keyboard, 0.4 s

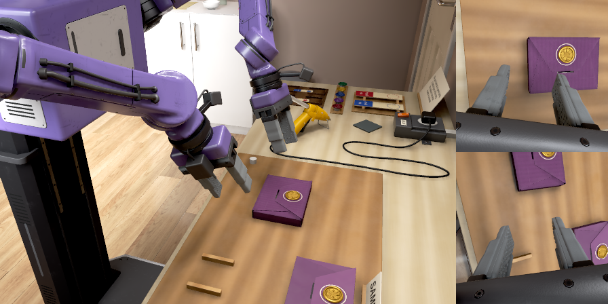R -3 416 606, 44 87 22, 88 -37 -29, 50. L 118 436 800, 30 91 -28, -49 -11 -87, 55. Base. Camera 551, -1 50 87, 100 2 0

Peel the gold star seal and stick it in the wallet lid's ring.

L> a9 r18 w50 k5 q4 z39
